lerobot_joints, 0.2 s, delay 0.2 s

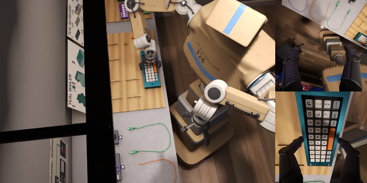R joints 60 59 -106 122 -61 -34 -5, 199 -335 50, -2 -1 -100, -88 47 2, 94, tips 0 -56 146, 0 54 147. L joints 142 22 -112 99 -84 47 -110, 353 207 472, 0 0 -100, 0 -100 0, 126, tips 0 75 146, 0 -74 147. Torso joints 622. Base. Camera 721 395 1633, -21 -37 -91, -83 56 -3
{"right_j1.pos": 60.2, "right_j2.pos": 58.6, "right_j3.pos": -106.3, "right_j4.pos": 122.3, "right_j5.pos": -61.1, "right_j6.pos": -34.0, "right_j7.pos": -5.0, "right_grip.pos": 74, "right_thumb_x.pos": 0.0, "right_thumb_y.pos": -56.4, "right_thumb_z.pos": 146.0, "right_index_x.pos": 0.0, "right_index_y.pos": 53.8, "right_index_z.pos": 146.9, "left_j1.pos": 142.4, "left_j2.pos": 21.9, "left_j3.pos": -111.9, "left_j4.pos": 99.1, "left_j5.pos": -83.9, "left_j6.pos": 46.9, "left_j7.pos": -109.8, "left_grip.pos": 100, "left_thumb_x.pos": 0.0, "left_thumb_y.pos": 74.6, "left_thumb_z.pos": 146.0, "left_index_x.pos": 0.0, "left_index_y.pos": -74.0, "left_index_z.pos": 146.6, "t1.pos": 622.4, "forward.pos": 0.0, "left.pos": 0.0, "turn_left.pos": 0.0}

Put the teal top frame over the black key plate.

{"right_j1.pos": 60.1, "right_j2.pos": 58.2, "right_j3.pos": -106.1, "right_j4.pos": 121.4, "right_j5.pos": -61.2, "right_j6.pos": -33.2, "right_j7.pos": -4.9, "right_grip.pos": 62, "right_thumb_x.pos": 0.0, "right_thumb_y.pos": -34.3, "right_thumb_z.pos": 145.6, "right_index_x.pos": 0.0, "right_index_y.pos": 21.6, "right_index_z.pos": 144.0, "left_j1.pos": 142.3, "left_j2.pos": 21.9, "left_j3.pos": -111.9, "left_j4.pos": 99.1, "left_j5.pos": -83.9, "left_j6.pos": 46.9, "left_j7.pos": -109.8, "left_grip.pos": 100, "left_thumb_x.pos": 0.0, "left_thumb_y.pos": 74.6, "left_thumb_z.pos": 146.0, "left_index_x.pos": 0.0, "left_index_y.pos": -74.0, "left_index_z.pos": 146.6, "t1.pos": 622.5, "forward.pos": 0.2, "left.pos": 0.1, "turn_left.pos": 0.0}
